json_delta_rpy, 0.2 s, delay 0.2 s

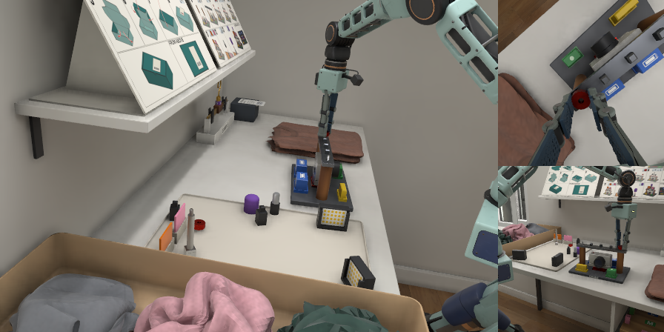R 572 -179 159, 0 0 -100, -5 100 0, 27. Base. Camera 81 995 530, 50 -78 -38, -82 -57 9

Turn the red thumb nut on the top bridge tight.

{"arm": {"position": {"x": -0.1, "y": 0.4, "z": -0.2}, "rotation": {"roll": 0.4, "pitch": -0.2, "yaw": -0.4}, "grip": 0.13}}
